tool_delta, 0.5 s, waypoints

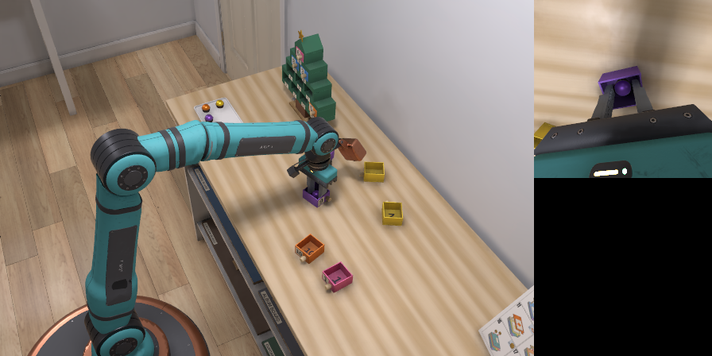R 108 1298 1208, 0 100 0, -69 0 72, 33. Base. Camera 1322, -2 71 70, 100 3 0

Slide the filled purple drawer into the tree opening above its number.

R500499475501501504500 B500500500
